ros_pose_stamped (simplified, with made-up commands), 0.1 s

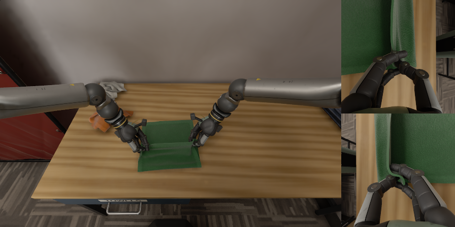R 486 -107 837, -27 48 -84, 96 7 -27, 0, tips 0 -3 144, 23 -8 143, 0 14 148, -23 -6 142. L 457 122 836, -26 -48 -84, -96 7 26, 0, tips 0 0 142, 23 10 142, 0 -17 149, -23 4 142. Base. Head 0 49. Camera 134 0 1444, 66 0 -75, 0 -100 0
right_pose: {position: {x: 0.4859, y: -0.1073, z: 0.8375}, orientation: {x: -0.679, y: -0.676, z: -0.076, w: 0.276}}
right_gripper: {position: 0.0000}
right_thumb: {thumb_x: 0.0000, thumb_y: -0.0034, thumb_z: 0.1443}
right_index: {index_x: 0.0230, index_y: -0.0079, index_z: 0.1427}
right_middle: {middle_x: 0.0000, middle_y: 0.0141, middle_z: 0.1478}
right_ring: {ring_x: -0.0230, ring_y: -0.0057, ring_z: 0.1416}
left_pose: {position: {x: 0.4571, y: 0.1224, z: 0.8364}, orientation: {x: 0.678, y: -0.678, z: 0.080, w: 0.272}}
left_gripper: {position: 0.0000}
left_thumb: {thumb_x: 0.0000, thumb_y: 0.0004, thumb_z: 0.1416}
left_index: {index_x: 0.0230, index_y: 0.0101, index_z: 0.1416}
left_middle: {middle_x: 0.0000, middle_y: -0.0170, middle_z: 0.1487}
left_ring: {ring_x: -0.0230, ring_y: 0.0043, ring_z: 0.1421}
base: {forward: 0.0000, left: 0.0000, turn_left: 0.000}
head: {pan: 0.001, tilt: 0.850}

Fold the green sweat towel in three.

right_pose: {position: {x: 0.4920, y: -0.1072, z: 0.8306}, orientation: {x: -0.678, y: -0.677, z: -0.071, w: 0.277}}
right_thumb: {thumb_x: 0.0000, thumb_y: 0.0154, thumb_z: 0.1330}
right_index: {index_x: 0.0230, index_y: -0.0102, index_z: 0.1412}
right_middle: {middle_x: 0.0000, middle_y: -0.0030, middle_z: 0.1420}
right_ring: {ring_x: -0.0230, ring_y: -0.0057, ring_z: 0.1419}
left_pose: {position: {x: 0.4632, y: 0.1227, z: 0.8295}, orientation: {x: 0.678, y: -0.678, z: 0.072, w: 0.276}}
left_thumb: {thumb_x: 0.0000, thumb_y: -0.0119, thumb_z: 0.1336}
left_index: {index_x: 0.0230, index_y: 0.0105, index_z: 0.1412}
left_middle: {middle_x: 0.0000, middle_y: 0.0018, middle_z: 0.1414}
left_ring: {ring_x: -0.0230, ring_y: 0.0047, ring_z: 0.1417}
base: {forward: -0.0001, left: 0.0000, turn_left: 0.000}
head: {pan: 0.001, tilt: 0.852}
